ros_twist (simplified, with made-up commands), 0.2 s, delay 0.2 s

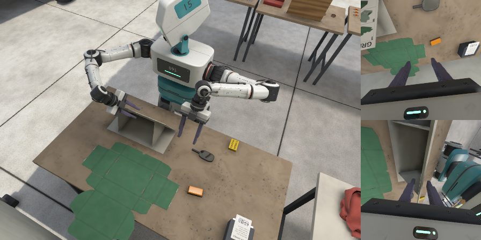R 391 -103 236, -44 38 -81, -88 -4 47, 40. L 450 249 326, 42 0 -91, 0 100 0, 70. Base. Camera 981 451 1220, -55 -25 -80, -47 88 4

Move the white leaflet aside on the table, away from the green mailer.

right_twist: {linear: {x: -0.002, y: -0.001, z: 0.001}, angular: {x: 0.00, y: 0.00, z: 0.00}}
right_gripper: {position: 0.000}
left_twist: {linear: {x: 0.000, y: 0.000, z: 0.000}, angular: {x: 0.00, y: 0.00, z: 0.00}}
left_gripper: {position: 0.070}
cmd_vel: {linear: {x: 0.000, y: 0.000}, angular: {z: 0.00}}
